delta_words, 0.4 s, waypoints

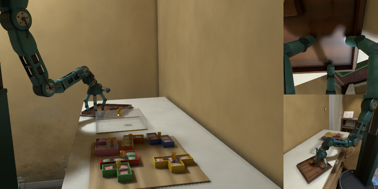R -288 382 1636, 0 100 2, -79 1 -61, 76, tips 0 -44 152, 36 21 152, -46 27 154. Base. Camera 1214, -1 18 98, 100 3 0

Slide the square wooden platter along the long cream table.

R left 18 down 4 near 6 tipnear 1 ccw 1 open 7t500500500i503502501m494503500 B500500500
